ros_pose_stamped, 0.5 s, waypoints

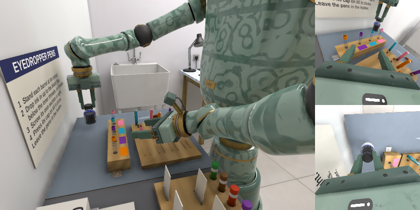R 562 -183 101, 0 0 -100, -98 -19 0, 29. L 383 37 95, 71 -61 -34, -65 -76 1, 68. Base. Camera 451 496 367, -23 -89 -39, -97 25 0
right_pose: {position: {x: 0.5623, y: -0.1831, z: 0.1008}, orientation: {x: -0.771, y: 0.637, z: -0.003, w: 0.000}}
right_gripper: {position: 0.0293}
left_pose: {position: {x: 0.3833, y: 0.0371, z: 0.0947}, orientation: {x: 0.769, y: -0.279, z: 0.538, w: 0.204}}
left_gripper: {position: 0.0683}
base: {forward: 0.0000, left: 0.0000, turn_left: 0.000}

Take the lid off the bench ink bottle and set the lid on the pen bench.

right_pose: {position: {x: 0.5441, y: -0.1596, z: 0.1871}, orientation: {x: -0.833, y: 0.553, z: 0.000, w: 0.000}}
right_gripper: {position: 0.0008}
left_pose: {position: {x: 0.4107, y: 0.0122, z: 0.0807}, orientation: {x: 0.767, y: -0.282, z: 0.540, w: 0.201}}
